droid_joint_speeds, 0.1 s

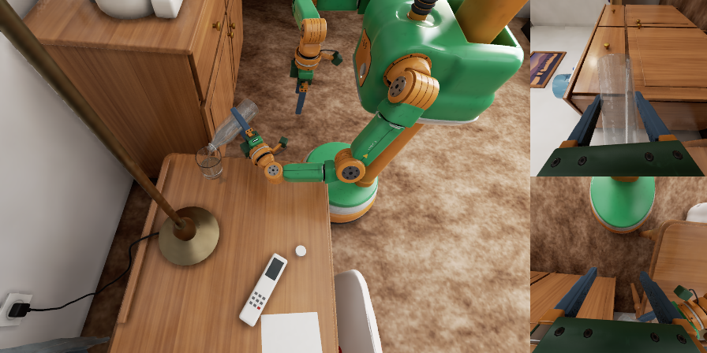R joints 84 10 -83 110 87 -98 100, 278 5 639, 0 0 -100, 0 100 0, 80. L joints 16 21 -12 64 124 -55 -9, 473 77 612, 57 -82 2, -8 -8 -99, 58. Torso joints 504. Camera 375 610 1235, -1 -47 -88, -100 -6 4

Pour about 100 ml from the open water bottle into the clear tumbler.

[0.00, 0.00, 0.00, 0.00, 0.00, 0.00, 0.00, 0.00, 0.00, 0.01, 0.00, 0.03, -0.01, 0.02, 0.03, 0.31, 0.000]
